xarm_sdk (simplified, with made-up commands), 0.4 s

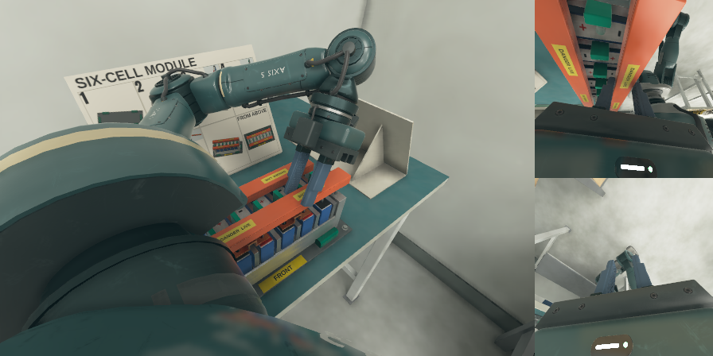R 350 -299 108, 0 0 -100, -50 -87 0, 29. L 275 259 147, -50 -17 -85, 2 -98 18, 31. Base. Head 55 42. Camera 77 68 424, 43 61 -67, 82 -57 0
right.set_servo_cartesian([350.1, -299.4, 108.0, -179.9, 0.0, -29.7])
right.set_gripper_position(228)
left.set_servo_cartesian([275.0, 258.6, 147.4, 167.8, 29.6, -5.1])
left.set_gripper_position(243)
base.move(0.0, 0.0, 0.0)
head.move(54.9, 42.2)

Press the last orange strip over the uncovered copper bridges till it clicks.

left.set_servo_cartesian([269.8, 255.5, 133.2, 167.8, 29.7, -5.1])
left.set_gripper_position(1)
head.move(54.8, 42.2)
